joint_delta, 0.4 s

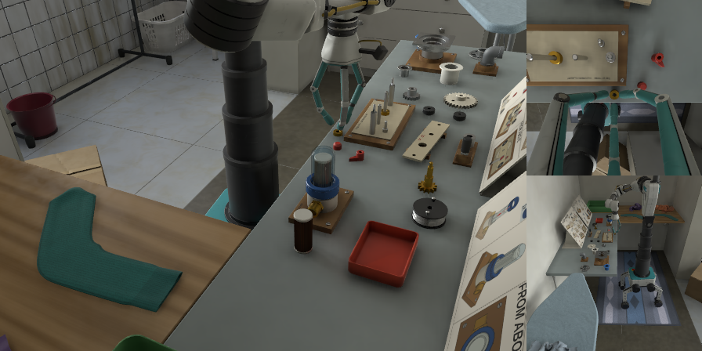R joints 57 57 -84 127 -118 84 16, 304 -167 851, 0 0 -100, -57 -82 0, 22, tips 0 -19 198, 15 8 198, -14 8 198. Torso joints 434. Base. Camera 543 -1125 1377, -34 76 -56, 92 38 -5

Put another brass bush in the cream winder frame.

R490497495491487490498506t500498502i503502502m496502502 B500500500
